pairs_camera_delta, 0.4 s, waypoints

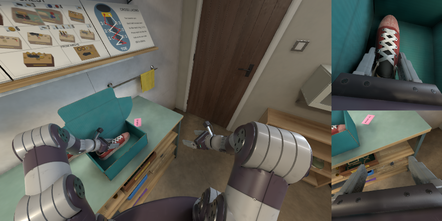R 147 157 653, -53 6 85, 76 -42 50, 94. L -348 221 757, 41 18 89, 81 37 -45, 50. Base. Camera 709, 0 -77 -64

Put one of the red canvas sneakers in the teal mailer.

R: position x=+0 y=+0 z=+0 rotation rx=+0.0 ry=+0.0 rz=+0.0 | L: position x=+0 y=+0 z=+0 rotation rx=+0.0 ry=-0.4 rz=-0.3 grip=+27 | base forward=+0 left=+0 turn_left=+0.0
